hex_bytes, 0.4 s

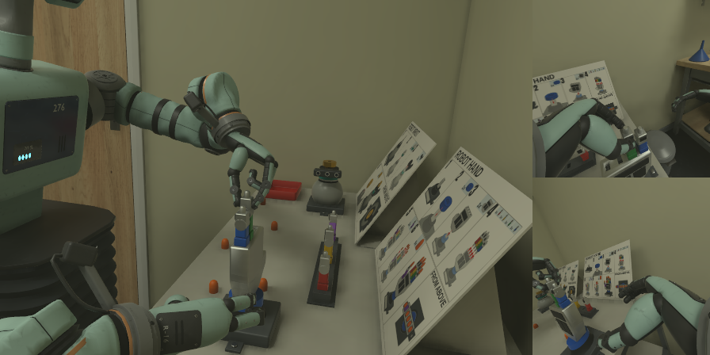R -46 259 409, 9 38 92, 99 -8 -7, 63, tips 12 1 104, 18 77 105, 3 77 105. L -20 193 580, -14 83 -54, -97 -2 23, 6, tips 14 -26 104, 14 -50 105, 5 -38 52. Base. Camera 411, 1 26 97, 100 -4 0

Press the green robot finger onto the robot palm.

7FB80580080080080035A80080080080080080080080080082E7FA7BE800800800FFF7FD84B82B7EF7B0834800800800800800800
